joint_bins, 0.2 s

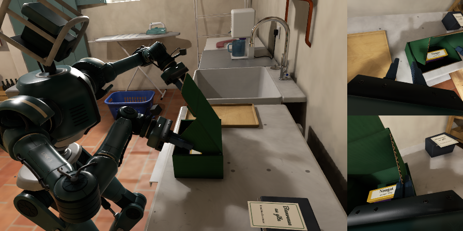R joints 77 38 -83 131 -163 95 88, 498 -105 119, 90 -1 -43, -3 -100 -3, 2. L joints 94 61 -74 126 -106 72 42, 476 176 182, 62 -28 -73, -42 -91 -1, 33. Torso joints 312. Base. Camera 599 -767 554, -19 88 -44, 98 16 -9

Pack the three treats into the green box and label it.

128 128 128 128 128 128 128 0 132 120 136 98 165 127 66 158 128 128 128 128
